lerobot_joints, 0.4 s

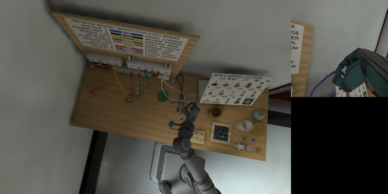R joints -27 -11 14 90 118 -62 -74, 465 177 502, 70 20 -69, 61 -67 43, 0, tips 14 34 89, 16 41 91, 5 38 53. Torso joints 505. Base. Camera 293 380 1356, 19 2 -98, 19 -98 1
{"j1.pos": -27.4, "j2.pos": -10.6, "j3.pos": 14.1, "j4.pos": 89.8, "j5.pos": 118.2, "j6.pos": -62.2, "j7.pos": -74.2, "grip.pos": 0, "thumb_x.pos": 14.3, "thumb_y.pos": 33.8, "thumb_z.pos": 89.4, "index_x.pos": 16.4, "index_y.pos": 40.9, "index_z.pos": 91.1, "middle_x.pos": 5.3, "middle_y.pos": 38.0, "middle_z.pos": 52.5, "t1.pos": 505.0, "forward.pos": 0.0, "left.pos": 0.0, "turn_left.pos": 0.0}

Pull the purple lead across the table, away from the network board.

{"j1.pos": -33.9, "j2.pos": -14.5, "j3.pos": 23.0, "j4.pos": 107.6, "j5.pos": 112.7, "j6.pos": -70.3, "j7.pos": -54.2, "grip.pos": 0, "thumb_x.pos": 16.5, "thumb_y.pos": 46.9, "thumb_z.pos": 81.4, "index_x.pos": 19.3, "index_y.pos": 27.8, "index_z.pos": 80.5, "middle_x.pos": 5.3, "middle_y.pos": 37.5, "middle_z.pos": 53.0, "t1.pos": 504.3, "forward.pos": 0.0, "left.pos": -0.1, "turn_left.pos": 0.0}
